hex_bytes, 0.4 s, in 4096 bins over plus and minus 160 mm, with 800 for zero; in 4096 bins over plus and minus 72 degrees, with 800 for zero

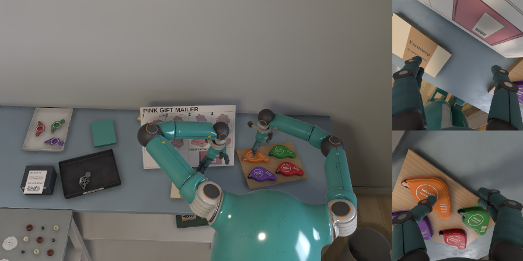R 355 1605 1168, 5 100 7, 61 -9 79, 79, tips 0 -49 144, 12 46 147, -12 48 147. L 125 1571 1020, -7 99 -12, 86 12 49, 126, tips 0 75 145, 12 -74 147, -12 -74 147. Base. Camera 1652, 2 79 62, 100 -3 0

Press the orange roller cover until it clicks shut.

7FE7FD7A3800800800632800800800800800800800800800800800800800800800000800800800800800800800800800800800800
